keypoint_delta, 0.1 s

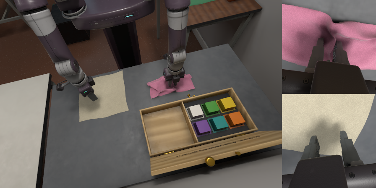R -310 603 326, 0 100 0, 50 0 -86, 42. L 103 682 415, 1 100 0, -98 1 -19, 22. Base. Camera 1475, -9 88 46, 99 10 0

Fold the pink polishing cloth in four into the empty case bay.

R500500500 L500506503509499503489500499 B500500500
